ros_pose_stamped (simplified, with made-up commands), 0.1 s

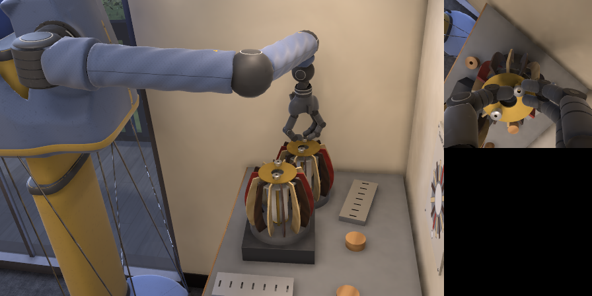R 766 162 227, 0 0 -100, 88 48 0, 13, tips 0 -19 158, 15 15 159, -15 18 161. Base. Camera 779 -1312 1071, -18 84 -51, 98 16 -10
pose: {position: {x: 0.7657, y: 0.1624, z: 0.2266}, orientation: {x: 0.509, y: 0.861, z: 0.001, w: 0.001}}
gripper: {position: 0.0130}
thumb: {thumb_x: 0.0000, thumb_y: -0.0188, thumb_z: 0.1577}
index: {index_x: 0.0152, index_y: 0.0150, index_z: 0.1594}
middle: {middle_x: -0.0152, middle_y: 0.0185, middle_z: 0.1609}
base: {forward: 0.0000, left: 0.0000, turn_left: 0.000}

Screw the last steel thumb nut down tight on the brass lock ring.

pose: {position: {x: 0.7677, y: 0.1593, z: 0.2283}, orientation: {x: 0.355, y: 0.935, z: 0.001, w: 0.000}}
gripper: {position: 0.0209}
thumb: {thumb_x: 0.0000, thumb_y: -0.0237, thumb_z: 0.1577}
index: {index_x: 0.0152, index_y: 0.0190, index_z: 0.1594}
middle: {middle_x: -0.0152, middle_y: 0.0235, middle_z: 0.1609}
base: {forward: 0.0001, left: -0.0001, turn_left: 0.000}
